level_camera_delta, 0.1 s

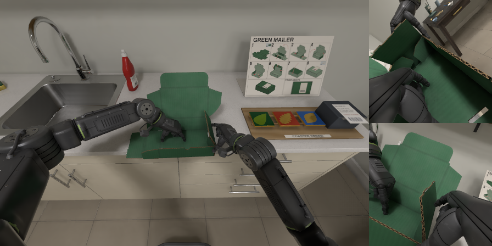R 109 472 355, -39 87 29, -2 -32 95, 62, tips 14 -10 103, 10 93 102, 6 37 62, -9 34 55, -18 33 50. L -44 528 385, 2 100 1, -100 2 -2, 58, tips 13 10 103, 13 -83 105, 5 -37 62, -9 -33 55, -18 -32 51. Base. Head 0 48. Camera 1450, 0 74 67, 100 0 0

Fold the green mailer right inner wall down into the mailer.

R497507503491496494485t498502501i504493503m500500500r501500500l500500500 L498515499499500501485t504495501i502508501m500500500r500500500l500500500 B500500500
